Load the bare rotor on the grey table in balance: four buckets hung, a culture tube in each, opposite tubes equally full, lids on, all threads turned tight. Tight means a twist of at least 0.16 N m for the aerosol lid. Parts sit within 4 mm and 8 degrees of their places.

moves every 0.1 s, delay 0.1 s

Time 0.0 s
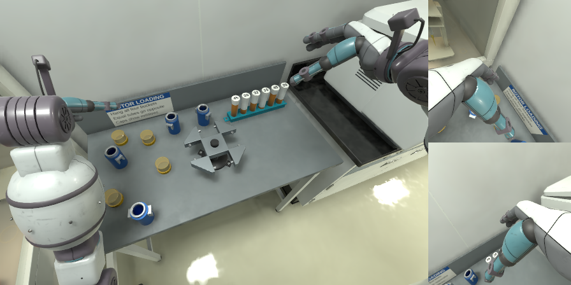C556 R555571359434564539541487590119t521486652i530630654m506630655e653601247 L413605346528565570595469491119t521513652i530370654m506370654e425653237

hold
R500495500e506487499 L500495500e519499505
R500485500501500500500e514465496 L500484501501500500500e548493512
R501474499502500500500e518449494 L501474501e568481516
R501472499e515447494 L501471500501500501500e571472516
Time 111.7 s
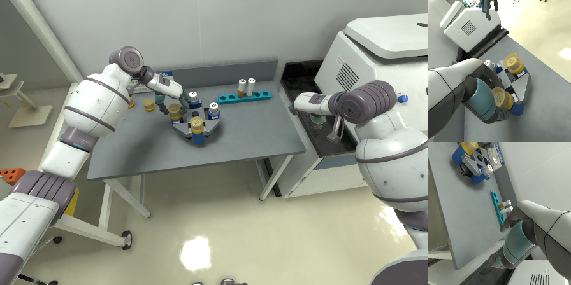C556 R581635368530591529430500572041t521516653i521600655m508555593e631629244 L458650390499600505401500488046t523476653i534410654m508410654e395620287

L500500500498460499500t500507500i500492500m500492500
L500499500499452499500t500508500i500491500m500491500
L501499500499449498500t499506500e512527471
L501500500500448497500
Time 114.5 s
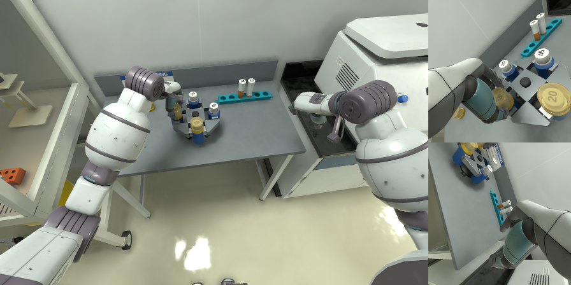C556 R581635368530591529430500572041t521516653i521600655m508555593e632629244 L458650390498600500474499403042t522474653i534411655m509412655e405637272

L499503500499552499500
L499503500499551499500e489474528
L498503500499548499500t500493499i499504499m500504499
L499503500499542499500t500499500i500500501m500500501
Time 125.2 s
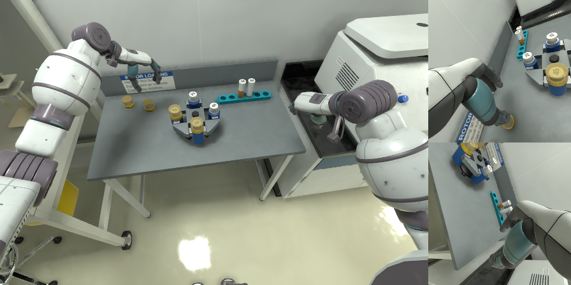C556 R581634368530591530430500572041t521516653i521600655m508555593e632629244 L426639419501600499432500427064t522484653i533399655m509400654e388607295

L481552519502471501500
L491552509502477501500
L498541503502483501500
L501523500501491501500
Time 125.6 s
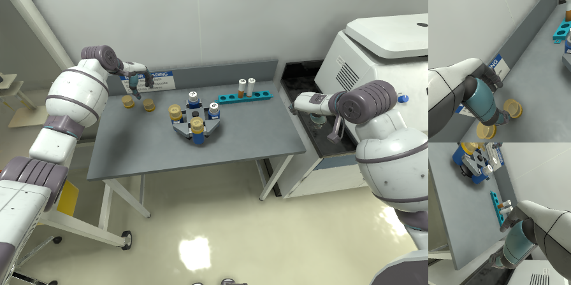C556 R581635367530591529430500572041t521516653i521600655m508555593e632629244 L416658427501600499467499406064t522484653i533399655m509400654e393613293

L501509499
hold
hold
hold
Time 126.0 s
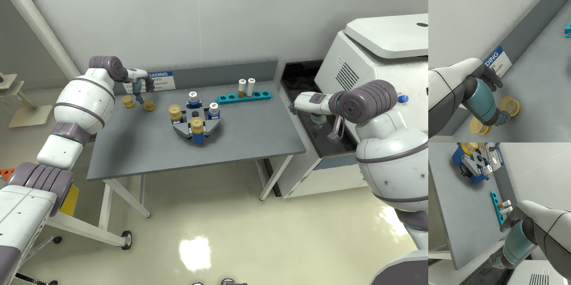C556 R581634368530591529430500572041t521516653i521600655m508555593e632629244 L416664428501600500474500403064t522484653i533399655m509400654e394616292

hold
L500515500500500501500t500496500i500503500m500503500
L500529499t500494500i500505500m500505500
L500533499i500505500
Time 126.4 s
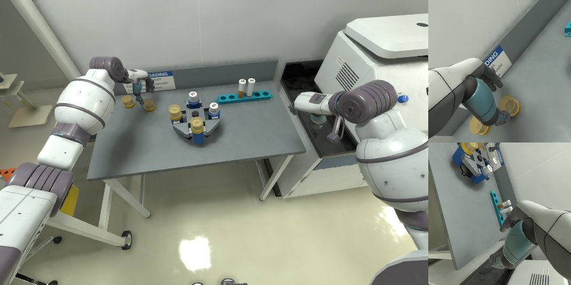C556 R581634368530591530430500572041t521516653i521600655m508555593e632629244 L416666428500600500474500403063t522483653i533400655m509400654e395616292

L500524501501500500500t500496500i500505500m500505500
L500514500t500496500i500505500m500505500
Li500505500
Lt500496500i500506500m500504500
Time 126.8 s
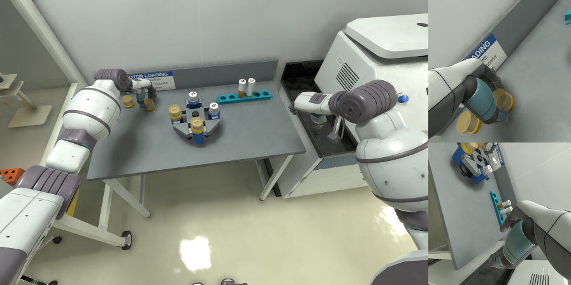C556 R581635368530591529430500572041t521516653i521600655m508555593e632629244 L416677427500600500474500403050t522477653i533407655m509407654e397619291

L500500500t500496500i500506500m500504501
Lt500501500i500500499m500504501
Lt500499500i500502500m499500500
Lt500493499i500504499m500501499
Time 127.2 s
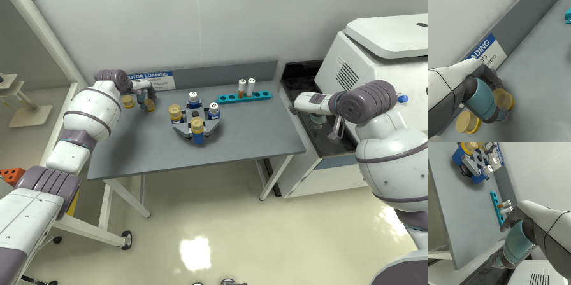C556 R581635368530591529430500572041t521516653i521600655m508555593e632629244 L416677427500600500474500403045t522477654i534411655m509411655e397619291

Lt501487498i499507499m500504498
Lt501483497i499508498m500506498
Lt501485497
L500491500500497500500t501485497i499509498m500506498
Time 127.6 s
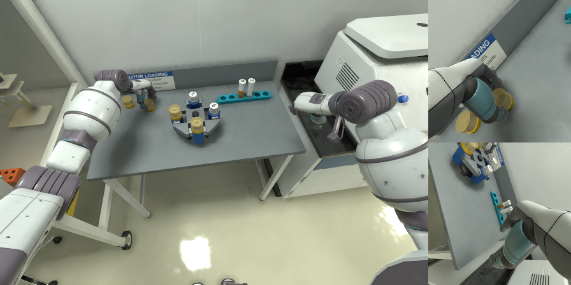C556 R581635368530591529430500572041t521516653i521600655m508555593e632629244 L416677427500600500474500403043t521475653i534411655m509412654e397619291

L500475500500493500500
L500457500500487500500
L501445499500482500500
L507441498500477500500
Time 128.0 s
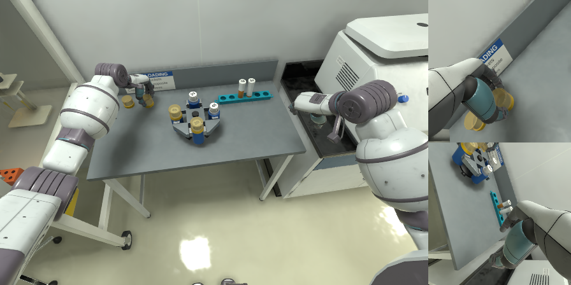C556 R581635368530591529430500572041t521516653i521600655m508555593e632629244 L416668427500600500484500401042t521475653i534411654m509412654e396619290

L514441497500474501500
L528449494500472501500e519499514
L542460491500470501500e530501517
L553474489499471501500
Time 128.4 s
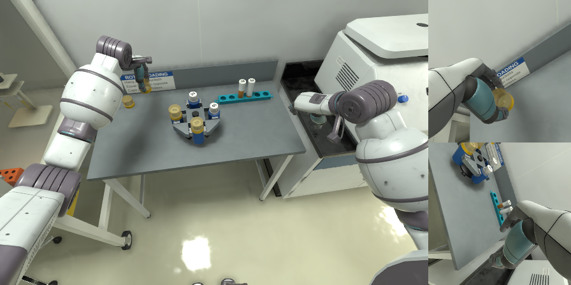C556 R581635368530591529430500572041t521516653i521600655m508555593e632629244 L421644426500600500521501402042t521475653i534411654m509412654e399618293

L559486488499474501500
L563496486499476501500
L563500486499477501500
L562499486499477501500e554501515
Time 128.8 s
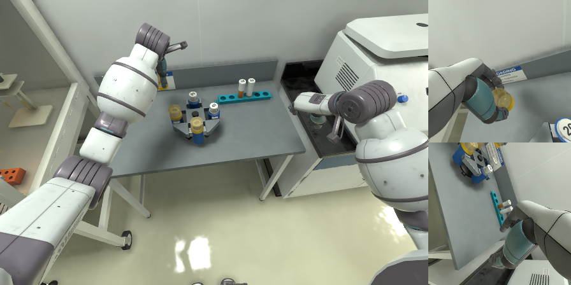C556 R581635368530591529430500572041t521516653i521600655m508555593e631629244 L444637421500600500557500418042t521475653i534411654m509412654e418621299

L561499486499478501500e553497514
L553501488499481501500
L542500491499486501500
L526501494499491501500
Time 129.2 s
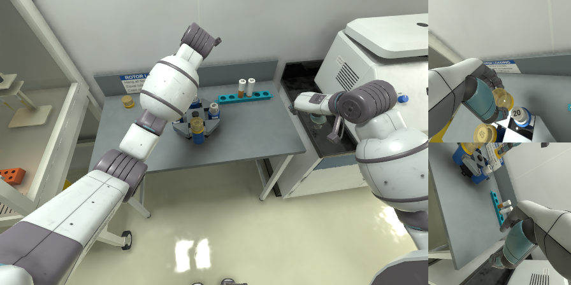C556 R581635368530591529430500572041t521516653i521600655m508555593e631629244 L469637416499600499580500440042t521475653i534411654m509412654e439621305

L511500497
hold
L500500500
hold
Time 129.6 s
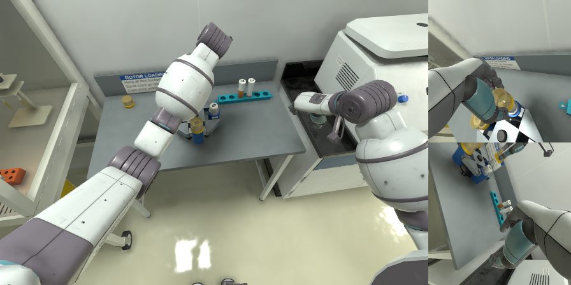C556 R581635368530591529430500572041t521516653i521600655m508555593e632629244 L475637414498600499584501446042t521475653i534411654m509412654e446620306

hold
hold
L501500500
hold
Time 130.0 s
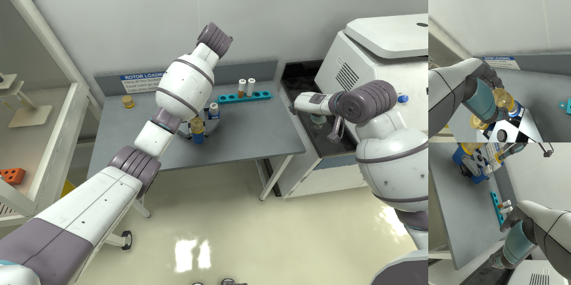C556 R581635368530591529430500572041t521516653i521600655m508555593e631629244 L476637414498600498584501446042t521475653i534411654m509412654e446620306

hold
hold
L499507499500500499500t502485498
L499514499499500498500
L499521499
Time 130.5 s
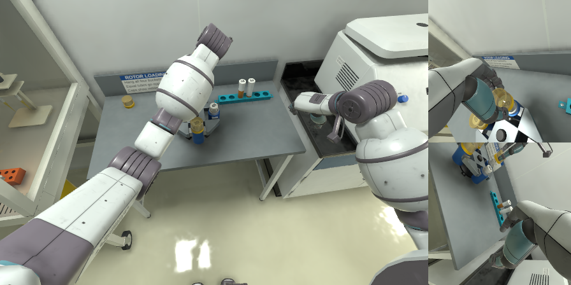C556 R581635368530591529430500572041t521516653i521600655m508555593e632629244 L476639414499600498584500446042t521475653i534411654m509412654e447621306

L499522500
L500522500
L500518500500503500500
L500511500500520501500e477508491
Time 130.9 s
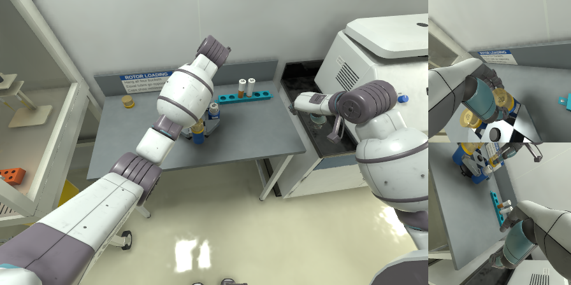C556 R581635368530591529430500572041t521516653i521600655m508555593e632629244 L476648414500600497584498446042t522475653i534411654m509412654e447623303

L500505500500539501500e456510486
L500503500500552500500e444509483
L500503500500558499500
L500503500500559499500
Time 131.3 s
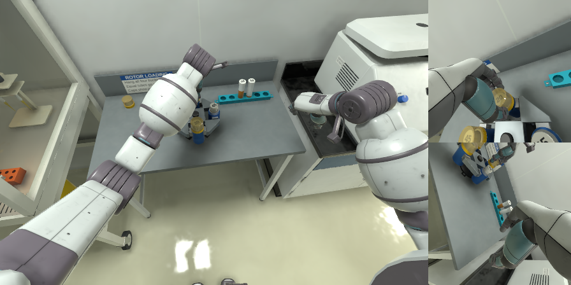C556 R581635368530591530430500572041t521516653i521600655m508555593e632629244 L476649414497600498540499408042t521474653i534411654m509412654e432626299

L500504500500557499500
L500504500500553499500
L500504500499550499500
L500504500499548499500
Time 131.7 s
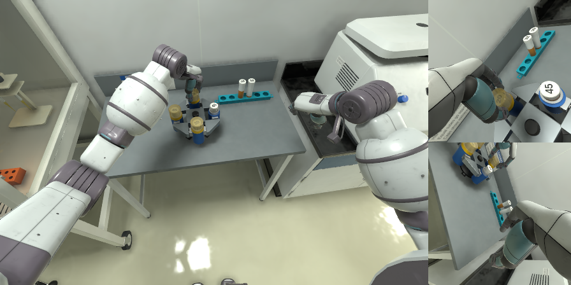C556 R581635368530591530430500572041t521516653i521600655m508555593e632629244 L476649414496600500462499408042t521475653i534412654m509412654e412622296

L500504501499546499500
L500504501499545499500
L500504501499546500500t501492499i500504500m500503500
L500504500499548500500t499500500i500500501m500499500
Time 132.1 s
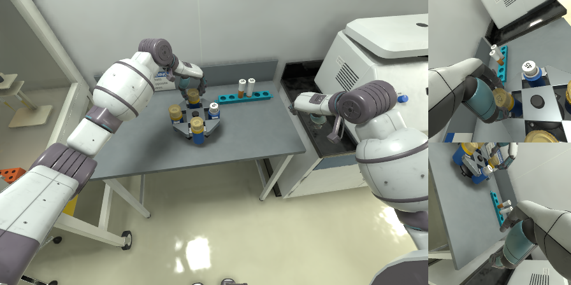C556 R581635368530591529430500572041t521516653i521600655m508555593e632629244 L476649414497600502412499452042t522475654i534412654m509412654e406613303

L500504500499538500500t499500500i500499500
L500503501499519500500t499500500m500499500
L500501501499495500500t500501500i500499499m500499500
L499499500499471499500m500498500
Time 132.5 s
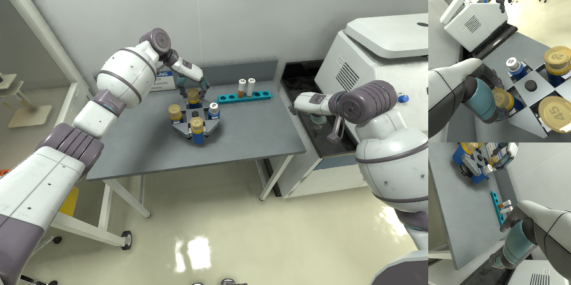C556 R581635367530591529430500572041t521516653i521600655m508555593e631629243 L476650414499600503400499491046t522477654i534410654m509411654e412604311

L499500498499457499500t500504500i500495500m500495500e485529471
L500499498500453498500t500507499i500492500m500491500
L500499500501453498500t500507499i500492500m500491500
L501499500501453499500t500504500m500494501e504526477
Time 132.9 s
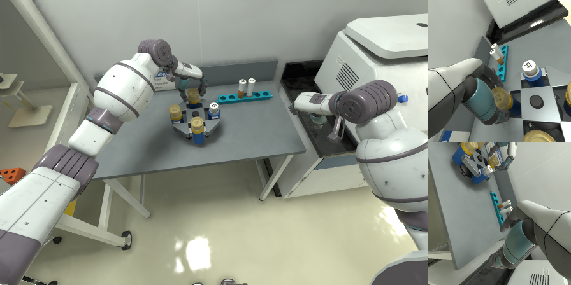C556 R581634368530591530430500572041t521516653i521600655m508555593e632629244 L476650414499600500423499436058t521482653i534404654m509404654e407613302

L501500500501453499500t500501500
L501500499501452499500
L501499499501448500500
L502499500501445501500t500497500i500502501m500502500
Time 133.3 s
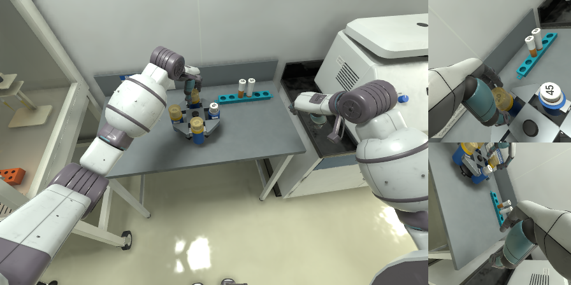C556 R581634368530591529430500572041t521516653i521600655m508555593e632629244 L475650413501600499482499402064t521484653i534401654m509400655e412624294

L502499501501442501500t500494500i500505501m500505500
L502499501501441501500i500505500m500505500e560502512
L502499500500444502500t500495500i500505500m500505500
L501499500500453502500t500496500i500506500m500505500
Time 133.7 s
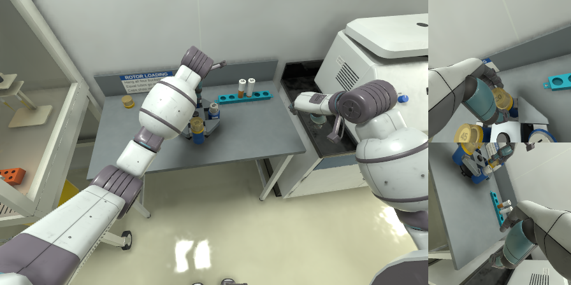C556 R581634368530591529430500572041t521516653i521600655m508555593e632629244 L476650414503600500562498421054t521479653i534405655m509405655e434629296

L501500499500473502500m500505500
L500500499500490502500t500497500i500506500m500505500
Lt500496500i500506500m500501500
L500499500t500501500i500506500
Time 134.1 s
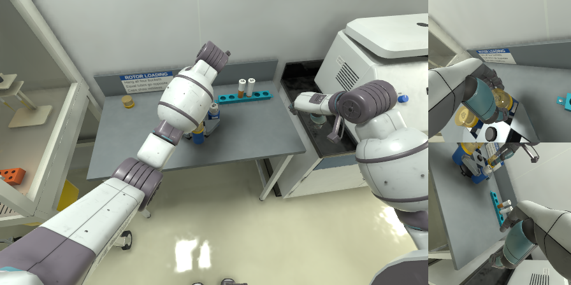C556 R581635368530591529430500572041t521516653i521600655m508555593e632629244 L476650413501600500585499447045t521476653i534412655m509409655e448626300

Lt500497499i500502499m500503499
L501500500t500491499i499503499m500506499
L501500500500513501500t501485498i499505498m500507498
L500500500500532501500t501485498i499507499m500507498e464508489
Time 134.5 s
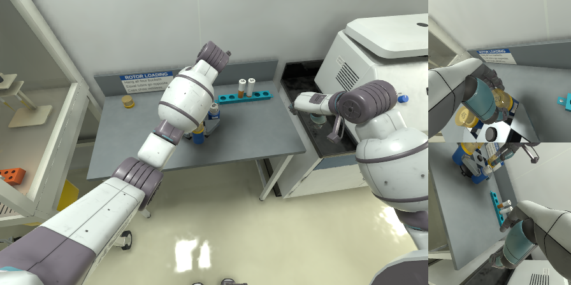C556 R581635368530591529430500572041t521516653i521600655m508555593e631629244 L476650414500600500584500445043t521475653i534413655m509410655e448626300

L499501499500547500500i499508499m499509498
L498501500499556499500
L498502500499559499500i499508498e439497488
L498502500500558499500
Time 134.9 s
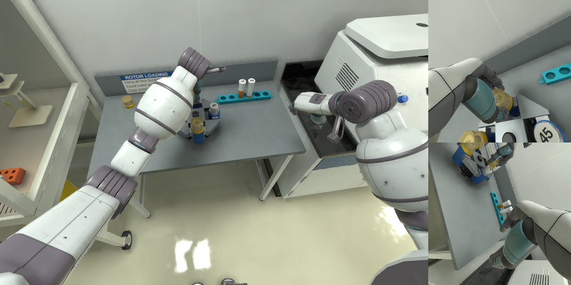C556 R581635368530591530430500572041t521516653i521600655m508555593e632629244 L476650414499600499527500404042t522475653i534414655m508411655e430629296

L498502500500554499500
L497502501500550499500
L497502501499548498500
L497502501499547498500
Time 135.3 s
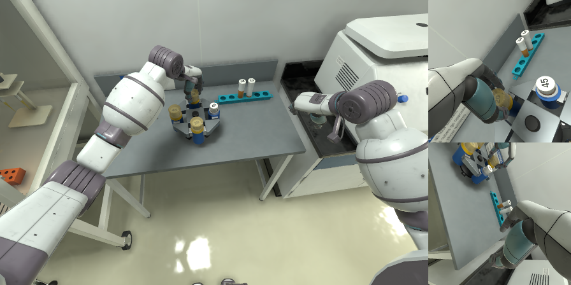C556 R581635368530591530430500572041t521516653i521600655m508555593e632629244 L476650413498600500452499412042t522475653i534414655m508412655e410622296

L497502502499545499500
L498502502499545499500t499490498i499505499m500505498
L498503502499547499500t500497500i500502500m500502500
L499502502499544499500t500501500i500499500m500500499
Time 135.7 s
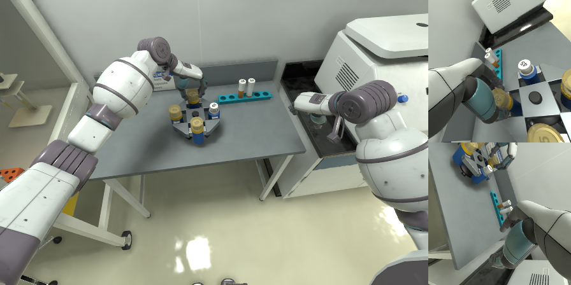C556 R581635368530591529430500572041t521516653i521600655m508555593e632629244 L476650413499600501408499462042t522475653i534414655m508411655e407611304

L499502502499527499500m500499500
L500502501499505500500t500501500i500499500
L499501500499479500500i500499500m500499500
L500499499500461499500t500503500i500497500m500497500e484528472
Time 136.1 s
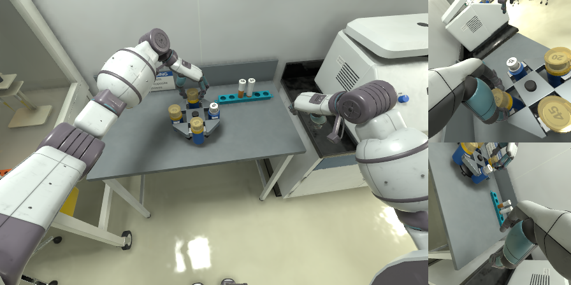C556 R581635367530591529430500572041t521516653i521600655m508555593e631629243 L475650414500600500401500487046t523477653i534412655m508410655e412604311

L500499498500454499500t499507500i500491500m500493500e487533467
L500499499501454499500t499509500i500488500m500490500
L501499500501454499500t499505500m500493500
L502500500501454500500t500501500i500496500
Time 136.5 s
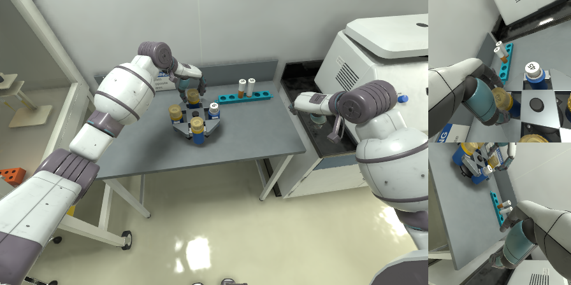C556 R581635368530591530430500572041t521516653i521600655m508555593e632629244 L475650414500600499429500430063t522484653i534402655m509401655e407615300

L502499500501453500500t500499500
L501499500501450500500e532524488
L501499500501446500500t500498500m501501500
L502500500501443501500t500495500i500504500m501504500
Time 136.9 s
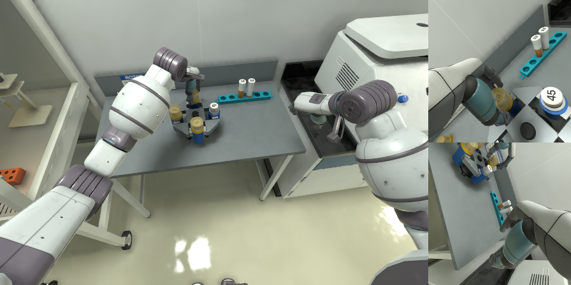C556 R581635368530591529430500572041t521516653i521600655m508555593e632629244 L476650414501600499492499400064t522484653i534400655m509400655e414625294

L502500501501441501500t500495500i500505500m500505500e558507510
L502499501501442502500t500496500i500505500m500506500
L501498501500446502500t500496500i500506500m500506500
L501498500500462502500t500496500i500506500m500506500
